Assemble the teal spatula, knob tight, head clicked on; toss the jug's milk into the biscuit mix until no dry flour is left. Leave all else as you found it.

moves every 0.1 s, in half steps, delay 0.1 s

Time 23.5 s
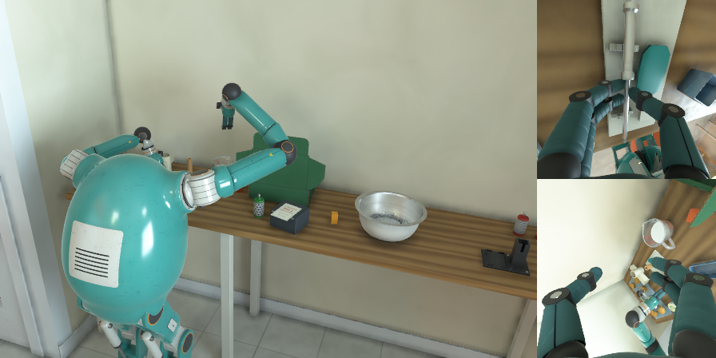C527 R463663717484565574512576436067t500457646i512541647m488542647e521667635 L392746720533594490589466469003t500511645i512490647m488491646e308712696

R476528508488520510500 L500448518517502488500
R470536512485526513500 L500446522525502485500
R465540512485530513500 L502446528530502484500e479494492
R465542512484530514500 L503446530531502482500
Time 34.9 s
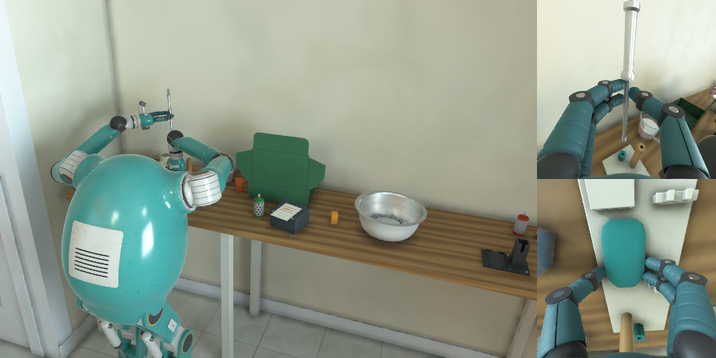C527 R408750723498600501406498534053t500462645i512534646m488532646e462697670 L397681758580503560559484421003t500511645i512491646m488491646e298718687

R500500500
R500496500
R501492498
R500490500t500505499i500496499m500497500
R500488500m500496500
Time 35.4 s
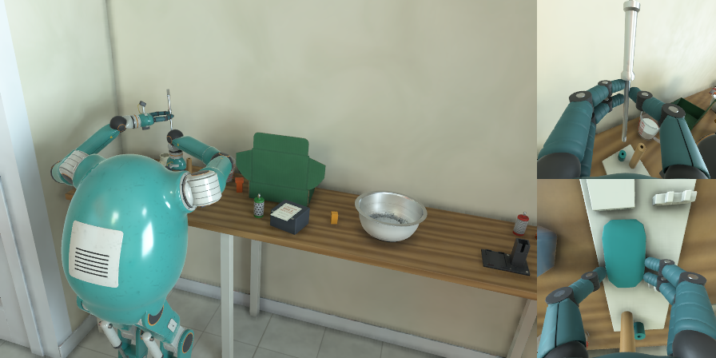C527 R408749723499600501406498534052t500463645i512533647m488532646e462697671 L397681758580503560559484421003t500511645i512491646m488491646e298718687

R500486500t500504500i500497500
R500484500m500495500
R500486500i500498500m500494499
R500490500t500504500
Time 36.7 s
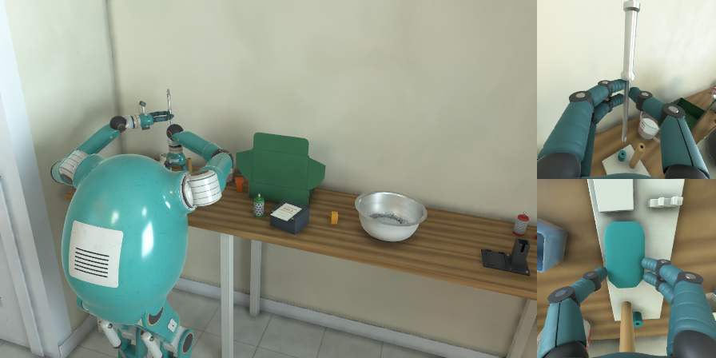C527 R408742723498600502406498533048t500465646i512528646m488531646e463693671 L397681758580503560559484421003t500511645i512491646m488491646e298718687

R504464497510492503500
R508456497515486501500
R513452495520478501500
R519446494524472501500e549490491
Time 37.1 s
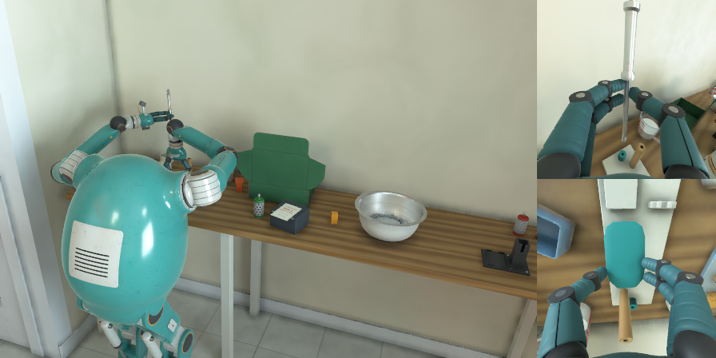C527 R409734723497599511403494524048t500465646i512528646m488531646e468690671 L397681758580503559559484421003t500511645i512491646m488491646e298718687

R523444493529466501500
R523444493530464501500
R523442493530462501500
R523442493532462498500
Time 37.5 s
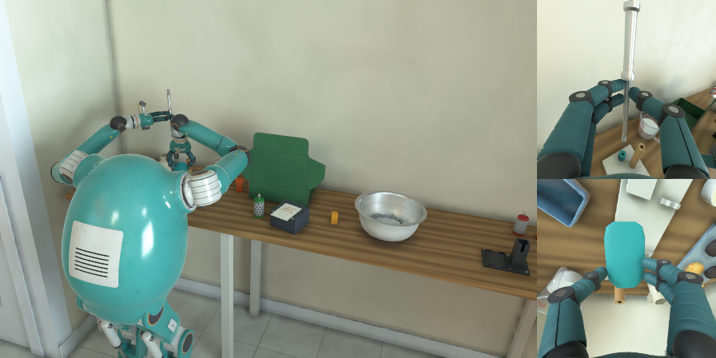C527 R414722722491595531400491497048t500465646i512528646m488531646e480688668 L397681758580503559559484421003t500511645i512491646m488491646e298718687

R521440497533460496500
R517438502536456491500
R513438504536452484500
R507436508540448477500
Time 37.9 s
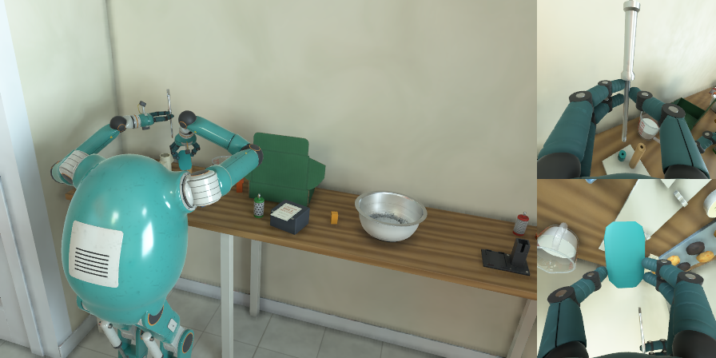C527 R418708722482584551407501464048t500465646i512528646m488531646e492684663 L397681758580503559559484421003t500511645i512491646m488491646e298718687

R505434513541446471500
R504432515542444469500
R502434514544442468500
R503434517545444466500
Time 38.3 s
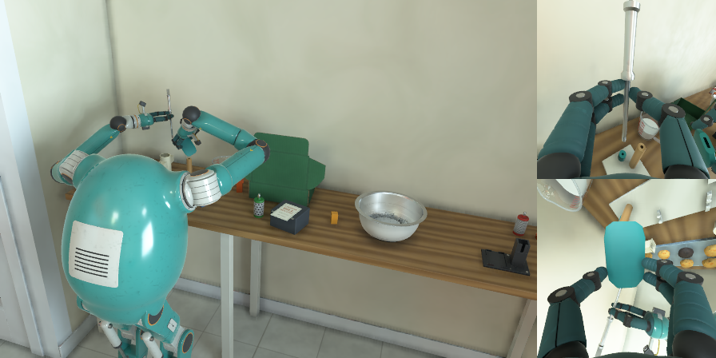C527 R419693725474570566432535436048t500465646i512528646m488531646e498677660 L397681758580503560559484421003t500511645i512491646m488491646e298718687

R502434519545446466500e528472478
R498434519547450463500
R494438522550454462500
R490440524553458459500
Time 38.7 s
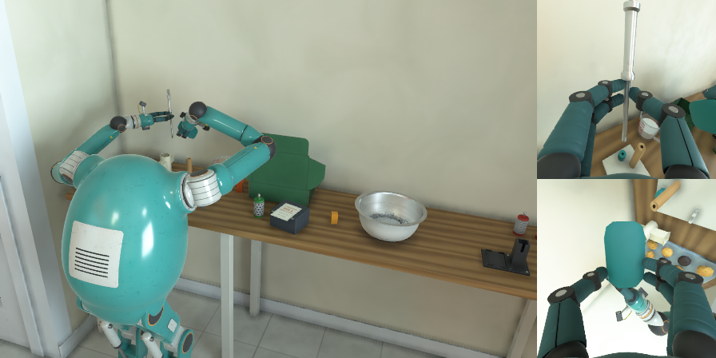C527 R418678729463554576473572436048t500465646i512528646m488531646e504672655 L397681758580503560559484421003t500511645i512491646m488491646e298719687

R490444529554462457500
R489442528557464456500
R486442529557464456500e506484492
R488446530556466458500e501478494
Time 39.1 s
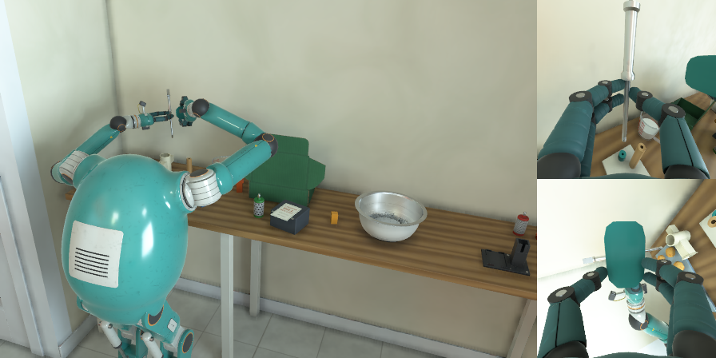C527 R416665735454534582515594469048t500465646i512528646m488531646e505669654 L397681758580503560559484421003t500511645i512491646m488491646e298718687

R488446530556468458500e501478494
R489452528556472458500e496480498
R489456528555478460500e493480501
R490462529554482462500
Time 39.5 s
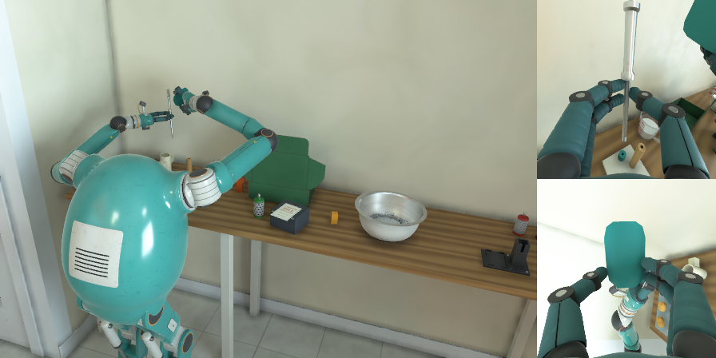C527 R413652743443514581550584520048t500465646i512528646m488531646e504663653 L397682758580504560559484421003t500511645i512491646m488491646e298719687

R489466528554486462500
R490472529551490463500
R490470531551490463500
R490472531551490465500
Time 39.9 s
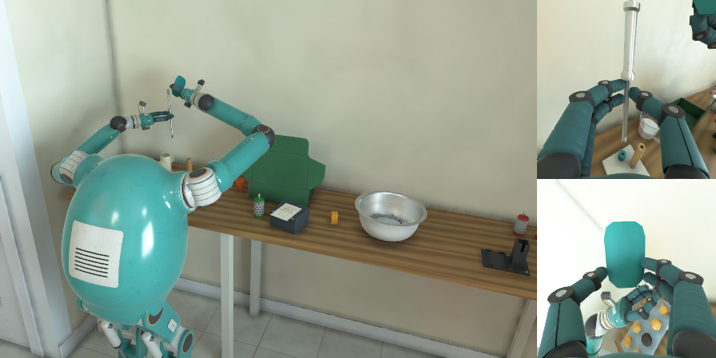C527 R410646748438501578565557550048t500465646i512528646m488531646e502661654 L397681758580503560559484421003t500511645i512491646m488491646e298718687

R489474528549492468500
R487480527539494475500
R482486527530494479500
R478492527522496486500
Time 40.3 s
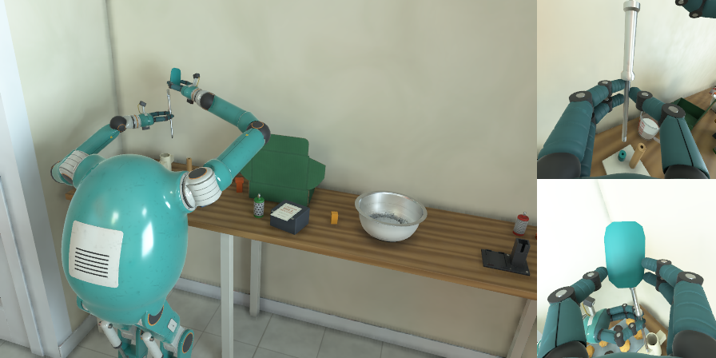C527 R407640754432491573570522568048t500465646i512528646m488531646e497658657 L397681758580503560559484421003t500511645i512491646m488491646e298718687

R475500528514498494500
R474504530510500498500
R473504527507500499500
R477504524505500498500
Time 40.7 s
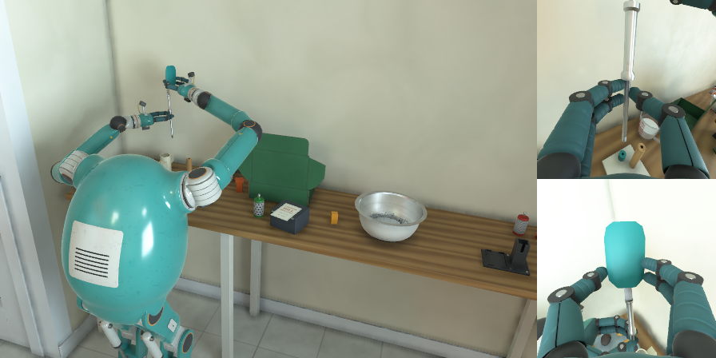C527 R402640760431487571570510571048t500465646i512528646m488531646e490659661 L397681758580503560559484421003t500511645i512491646m488491646e298718687

R480502519505500498500
R487502514
R491502509503500499500
hold
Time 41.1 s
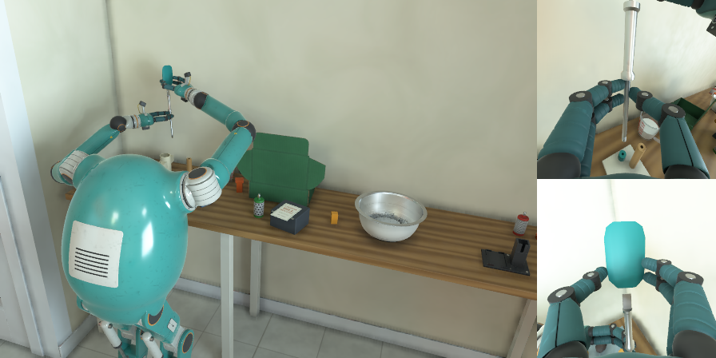C527 R398641764430486570570507571048t500465646i512528646m488531646e484661664 L397681758580503560559484421003t500511645i512491646m488491646e298718687

hold
hold
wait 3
R501504498500502500500
R502508496501504498500
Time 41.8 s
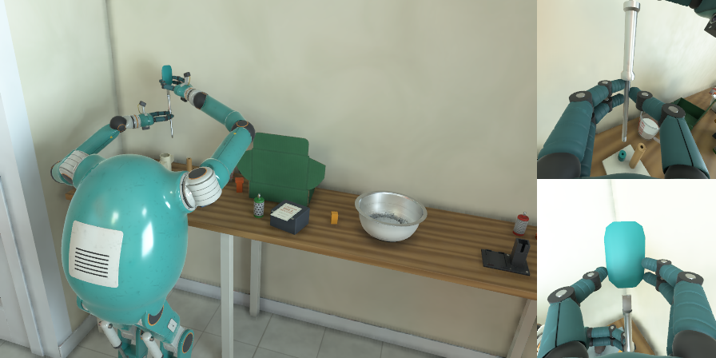C527 R398641764430485570570506571048t500465646i512528646m488531646e483661665 L397681758580503560559484421003t500511645i512491646m488491646e298718687

R502508496502504496500
R502506496501504498500
R501508498
R499510497
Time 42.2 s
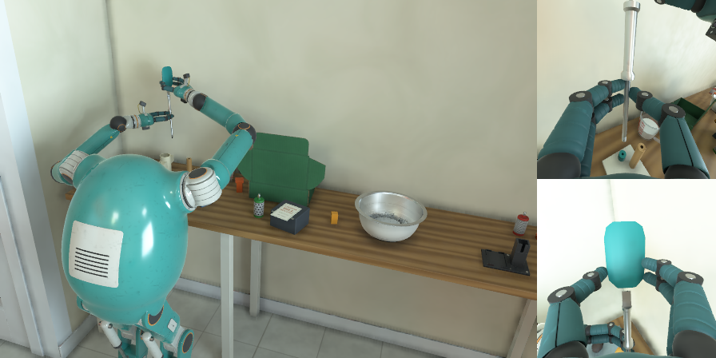C527 R398642764432486572572505569048t500465646i512528646m488531646e485664665 L397681758580503560559484421003t500511645i512491646m488491646e298718687

R499506497501500498500
R501508498
R501510498
hold
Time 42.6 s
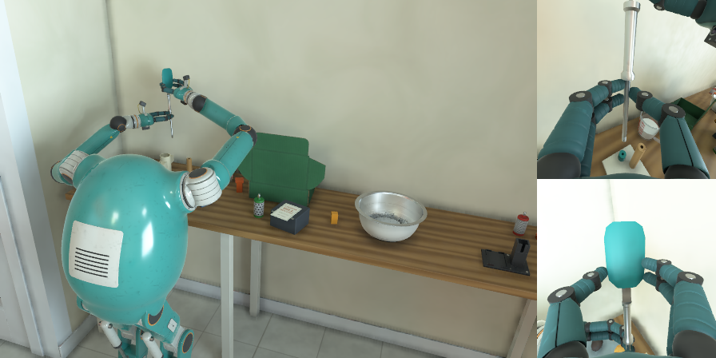C527 R398644763432486572573504569048t500465646i512528646m488531646e485666665 L397681758580503560559484421003t500511645i512491646m488491646e298718687

R500504500t500504499i500498500m500496500
Rt500504499i500497500m500497500
Ri500497500
Rt500504501i500496501m500497501
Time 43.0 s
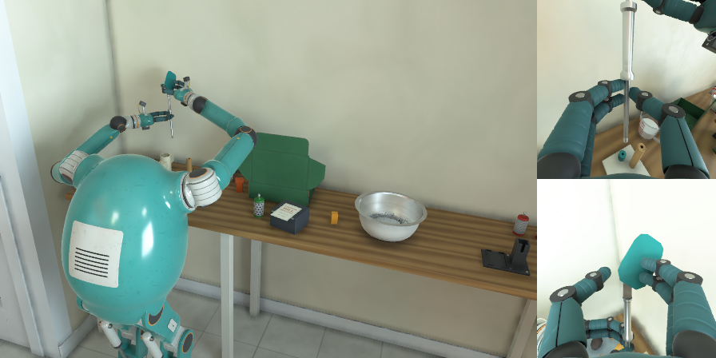C527 R398645763432486572573504569038t500471645i512527646m488525646e486667665 L397681758580503560559484421003t500511645i512490646m488491646e298718687

Rm500497501
Rt500503501i500496501m500496501
Rt500505500i500495500m500495500
Rt500505500i500494500m500494500 Li500510496m500507497
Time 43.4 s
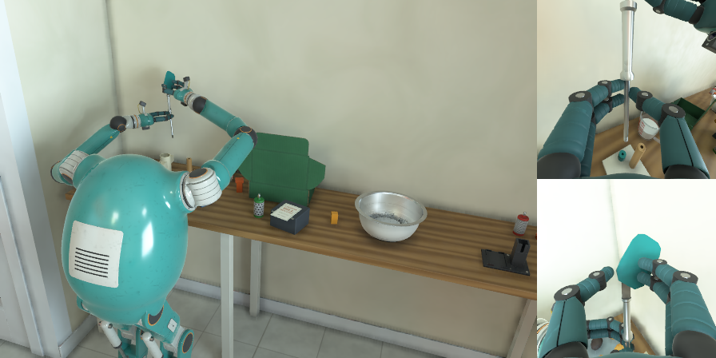C527 R398645763432486572573504569031t500474646i512523647m488522647e486667665 L397681758580503560559484421003t500511645i512490646m488491646e298718687

Rt500505500i500494500m500494500
Rt500505500i500495500m500495500
Rt500505500i500494500m500494500
Rt500505500i500494500m500494500
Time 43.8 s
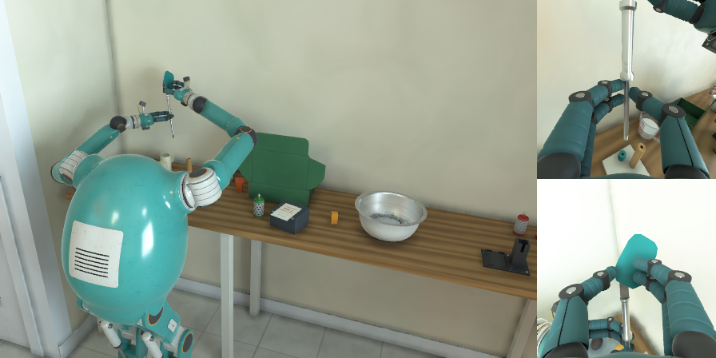C527 R398645763432486572573504569018t500481646i512516647m488516647e486667665 L397681758580503560559484421003t500511645i512490646m488491646e298718687

Rt500505500i500494500m500494500
Rt500505500i500494500m500494500
Rt500505500i500494500m500494500
Rt500505500i500494500m500494500
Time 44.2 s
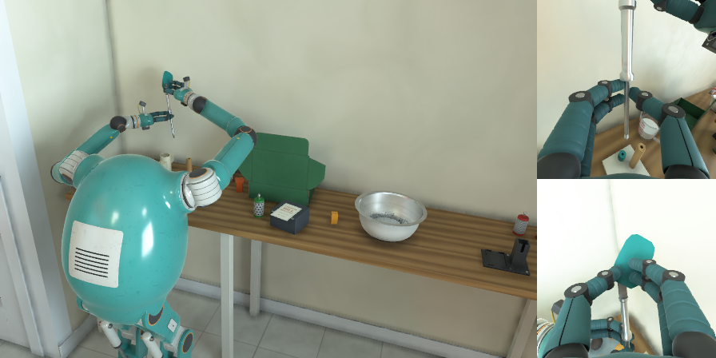C527 R398645763432486572573504569007t500486646i512510647m488510647e486667665 L397681758580503560559484421003t500511645i512490646m488491646e298718687

Rt500498500i500505500m500505499
Rt500489500i500515500m500517499
R503500499t500480500i500523500m500528498
R504498497t500475500i500527500m500531499 L502502501
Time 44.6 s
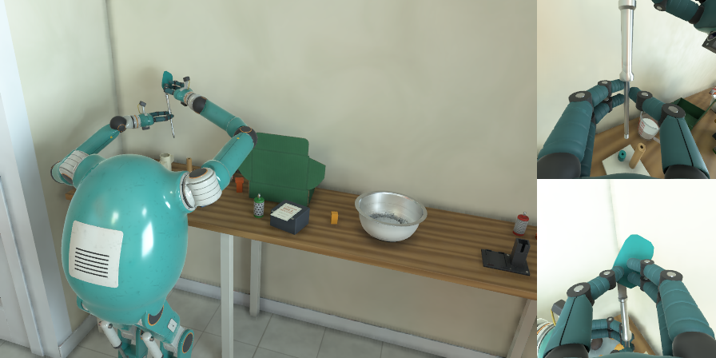C527 R398645763432486572573504569009t500486646i512512647m488512647e486667665 L397681758580503560559484421003t500511645i512490646m488491646e298719687

R506498496t500478500i500523500m500523500 L502504501503500499500
R507498495498500499500i500515499m500512500 L504506502505500498500
R507500495496500498500 L506508501508502497500
R505502494495500497500m500501500 L506508501509502495500
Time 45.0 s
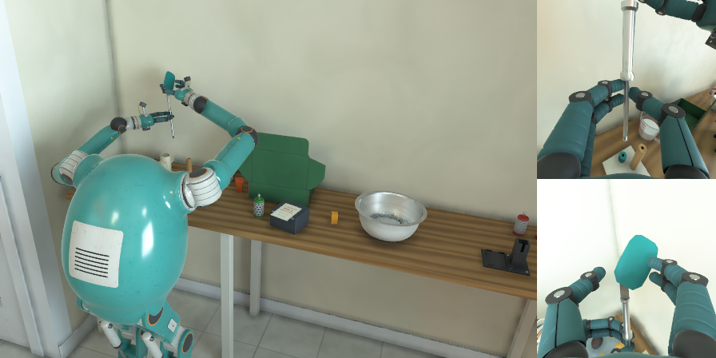C527 R399645762432487572573505569063t500460646i512539647m488541646e487666664 L397682759580502560559485421003t500511645i512490646m488491646e299720686

R506506492493500497500 L507512503510500494500
R504506491493498497500 L509514504512500495500
R504508491491498496500 L512514503512502495500
R504510491490500493500 L512514503512502495500
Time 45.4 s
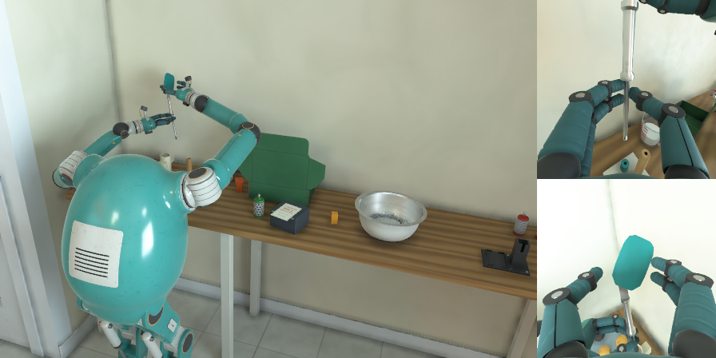C527 R401646761432492573572506569067t500458646i512542646m488542646e489661662 L399684759581494559558489419003t500511645i512490646m488491646e300724685

R504510491490500493500 L510512503512502493500
R503510490489498495500 L510512503512502493500
R504510491489498495500 L512512503512502495500
R503512490489500495500 L512512503512502495500
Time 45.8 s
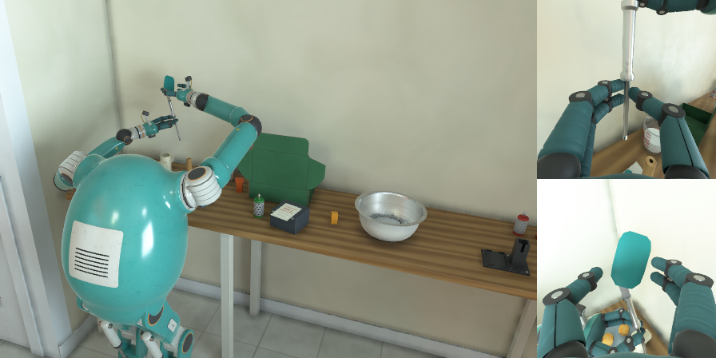C527 R401648759431500572572508569067t500458646i512542646m488542646e489652659 L401687760581485556556494417003t500511645i512490646m488491646e301726684

R503512490489500495500 L512510503514502494500
R503512490490498493500 L512510503514502494500
R504508491490498493500 L510510503512502495500
R503510493489500495500 L510510503512502495500
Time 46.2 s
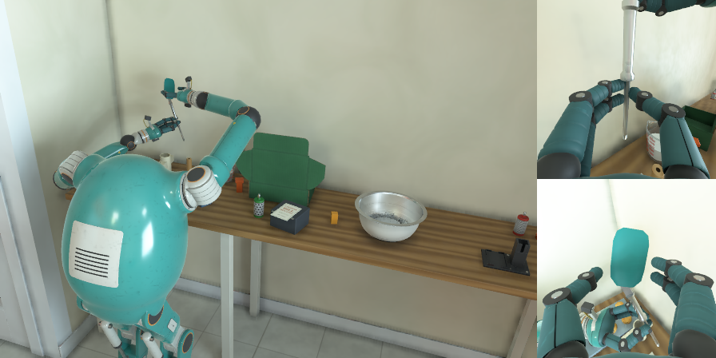C527 R402651757431508571572511569067t500458646i512542646m488542646e488643656 L404689760581475553554499416003t500511645i512491646m488491646e300724685

R502510492489500495500 L512508503512502495500
R502510492489500495500 L509510504510502494500
R503508493491500496500 L508508502509502495500
R503508493493498497500 L508506502508500497500
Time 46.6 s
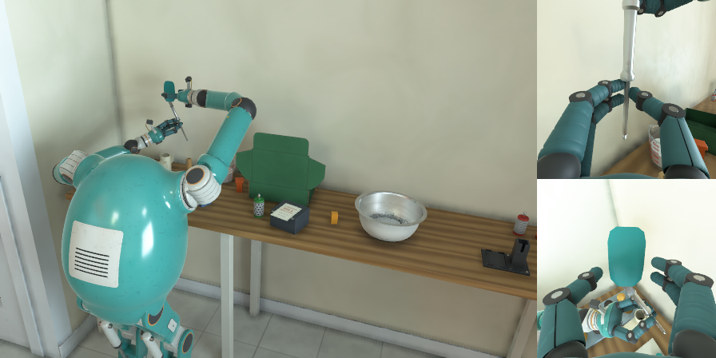C527 R403653755431516570572513568067t500458646i512542646m488542646e484633652 L406691761581467549553504415003t500511645i512491646m488491646e300719687

R503506495495498496500 L506504501508500497500
R502504496497500496500 L504504500
R499502497496500498500 L504502500503500499500
hold
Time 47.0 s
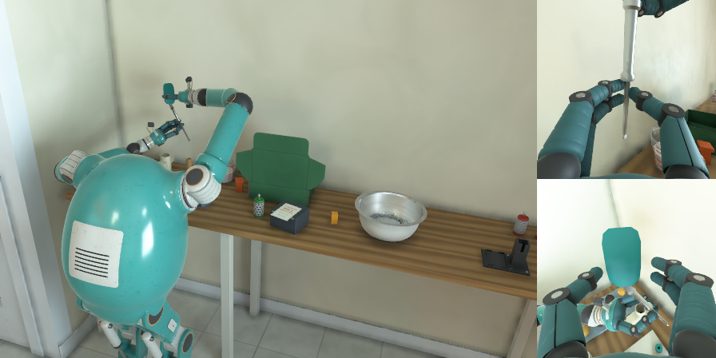C527 R403655754431521569572514568067t500458646i512542646m488542646e481629650 L408692761580463547553507416003t500511645i512491646m488491646e301719689

R500500500 L500500500
hold
hold
hold
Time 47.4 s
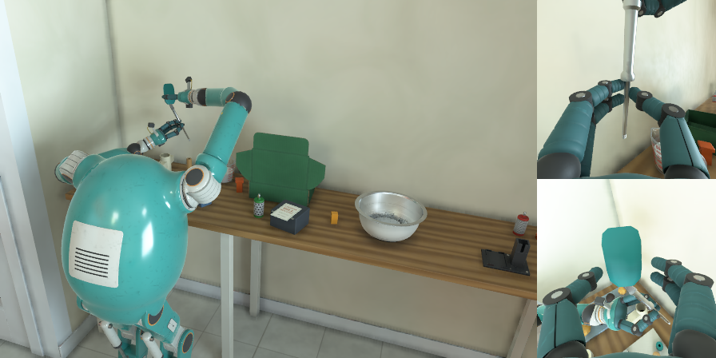C527 R403655754431522569572515568067t500458646i512542646m488542646e480628650 L408693761580463547553508416003t500511645i512491646m488491646e301719689

R499500502
R496500503501500498500
R494502504502498496500
R490502506502496496500
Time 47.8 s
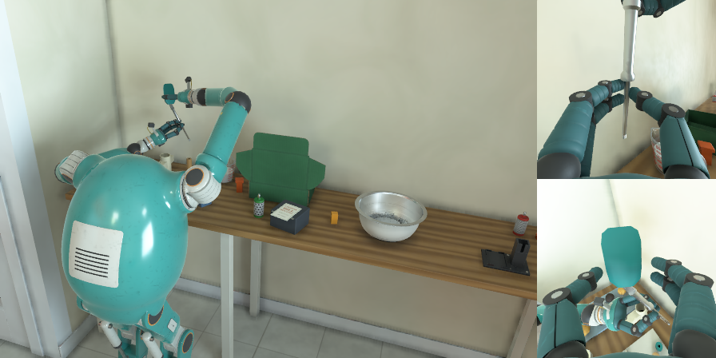C527 R403655754431522569572514568067t500458646i512542646m488542646e479628650 L408693761580463547553508416003t500511645i512491646m488491646e301719689

R488504507
R490504506502498496500
R493504505502498496500
R494502504
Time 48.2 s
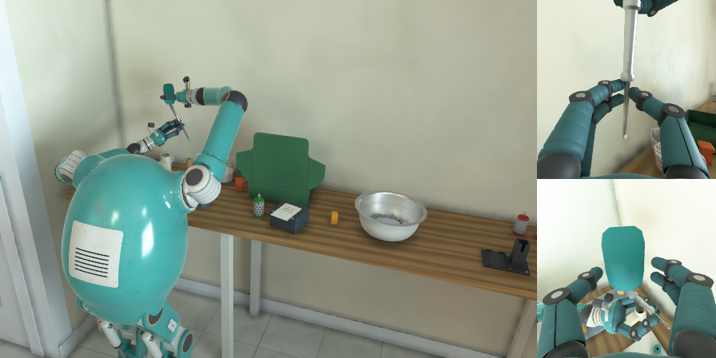C527 R401656756430523567571511570067t500458646i512542646m488542646e476628651 L408693761580463547553508416003t500511645i512491646m488491646e301719689

hold
hold
Rt500504500i500496500m500496500
Rt500505500i500495500m500495500
Ri500495500m500495500
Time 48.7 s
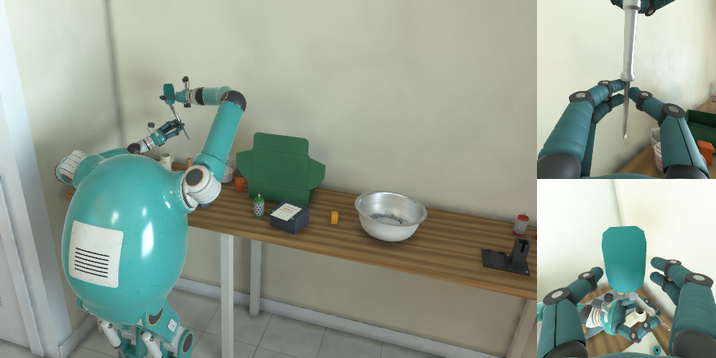C527 R400656756430523567571511570064t500459646i512540646m488541646e475628651 L408693761580463547553508416003t500511645i512491646m488491646e301719689

Rt500505500i500495500m500495500
Rt500505500i500495500m500495500
Rt500505500i500495500m500495500
Rt500500499i500500501m500495500
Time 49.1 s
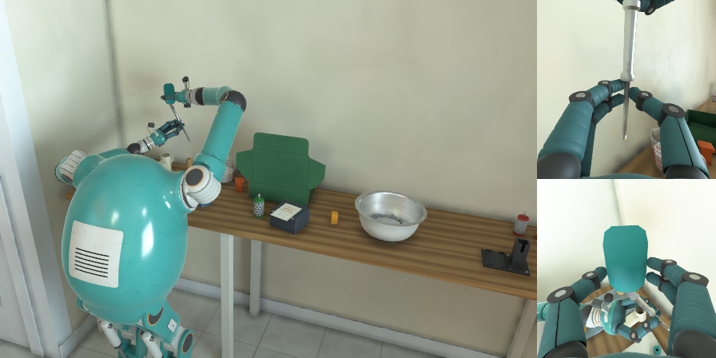C527 R400656756430523567571511570053t500464646i512535646m488535646e475628651 L408693761580463547553508416003t500511645i512491646m488491646e301719689

Rt500501499m500500501
Rt500505499i500497499m500498500
Rt500507499i500496499
Rm500497499
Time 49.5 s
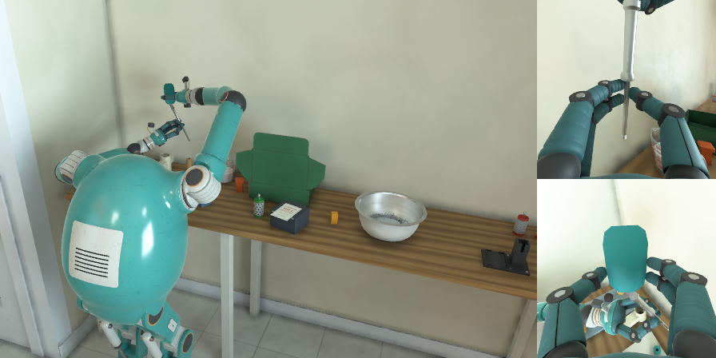C527 R400656756430523567571511570052t500465645i512535647m488534647e475628651 L408693761580463547553508416003t500511645i512491646m488491646e301719689

Rm500497499
hold
Rt500505500
hold
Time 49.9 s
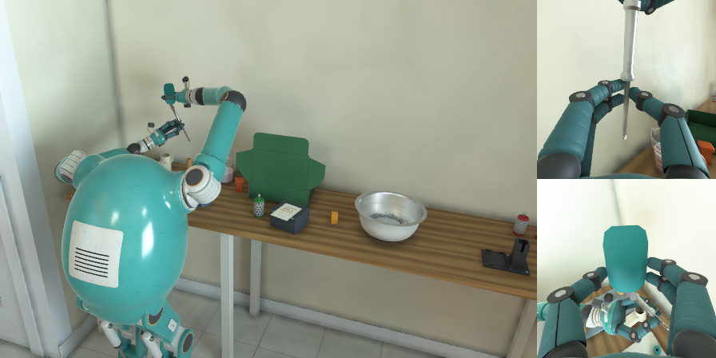C527 R400656756430523567571511570052t500465645i512535647m488534646e475628651 L408693761580463547553508416003t500511645i512491646m488491646e301719689

hold
R500498500
R498496499
R497494496
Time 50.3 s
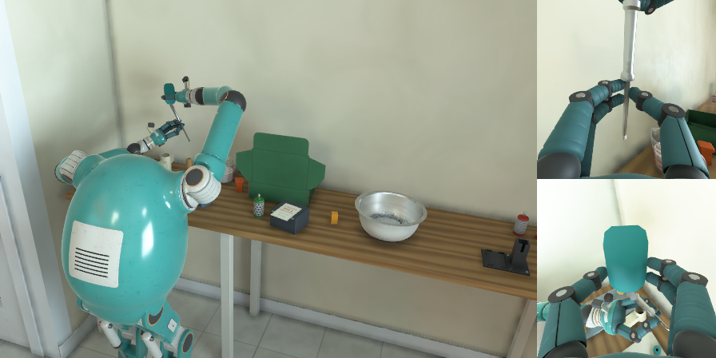C527 R400656756430523567571511570052t500465646i512535647m488534646e475628651 L408693761580463547553508416003t500511645i512491646m488491646e301719689

R497492496
R497488496
R496486498500498500500
R496486498 L498500499498500499500
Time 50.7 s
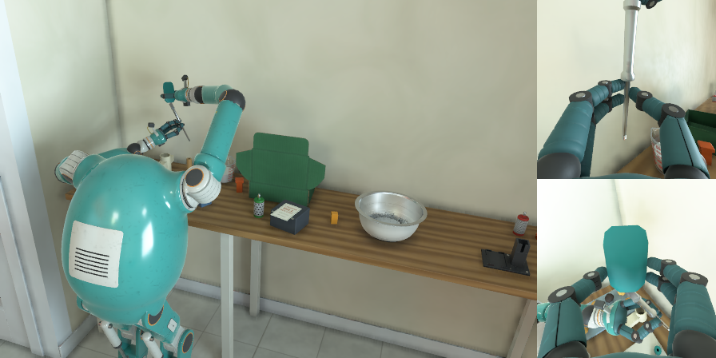C527 R399653755429523567570511570052t500465646i512535647m488534646e474626650 L408692761580463547553508416003t500511645i512491646m488491646e301719689

R497488496 L497502496495500502500
R499488497502500501500 L497502492491500505500
R500490500504500502500 L495502488488500507500
R501496503506498501500 L493502488485498508500
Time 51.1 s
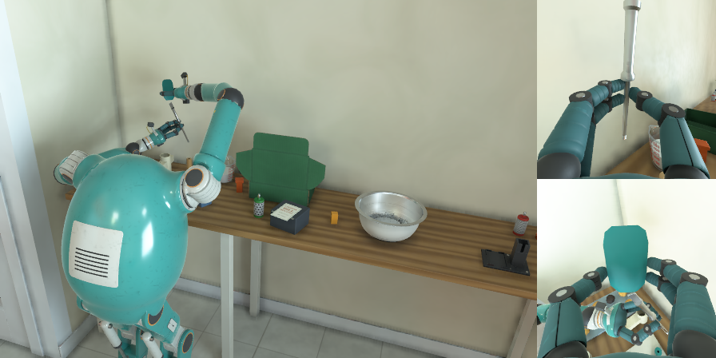C527 R399651755429522567570510571052t500465646i512535647m488534646e473625650 L407693760581467549553505415003t500511645i512491646m488491646e300720688

R503498504510496503500 L494504486482498509500
R505500504509496504500 L494504486482500509500
R507500503509498504500 L491502487485500508500e523548476
R505498504510498503500 L491500487485498508500e525542481
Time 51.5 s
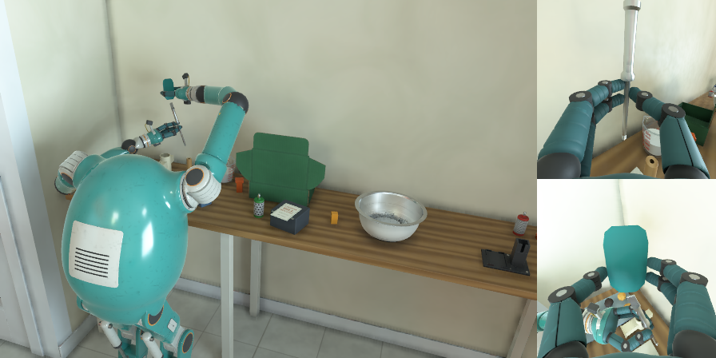C527 R400650756427516567568507573052t500465646i512535647m488534646e479631652 L405694757582480553554497416003t500511645i512491646m488491646e304732681

R505500504508496502500 L492500485482498509500
R503500504507496503500 L493498488482498509500
R501498503507498503500 L493498488485498508500
R504504502505498503500 L494498486485498508500
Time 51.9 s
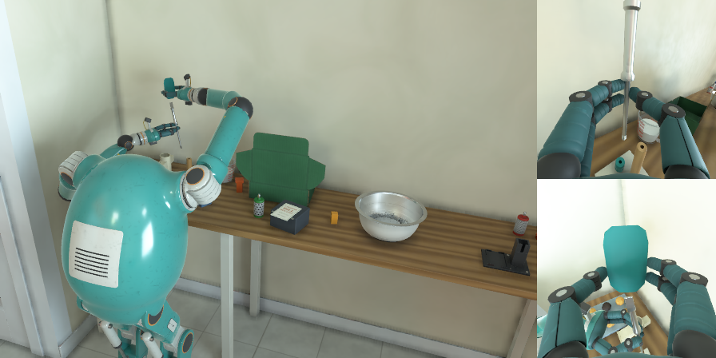C527 R400650757426511566567504575052t500465646i512535647m488534646e481635654 L404694754582491556555491417003t500511645i512491646m488491646e306735679

R502502501505498503500 L494498486485498508500
R500502500 L495496491488498505500
R500502500502500501500 L496498494492500503500
hold
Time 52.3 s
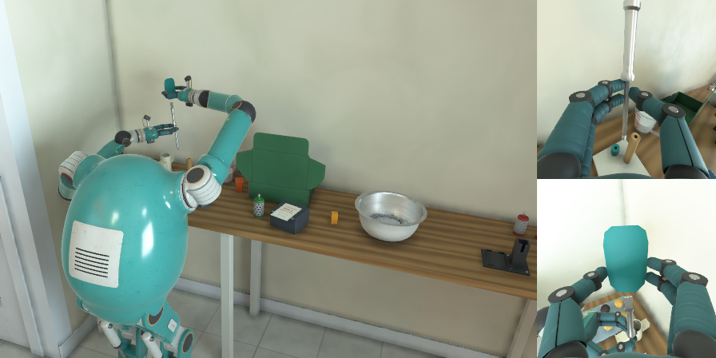C527 R401651757425508565566503575052t500465646i512535647m488534646e484638655 L402694752582501558557485419003t500511645i512491646m488491646e306735680

hold
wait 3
R499504497
R499506497
R501508498502500501500
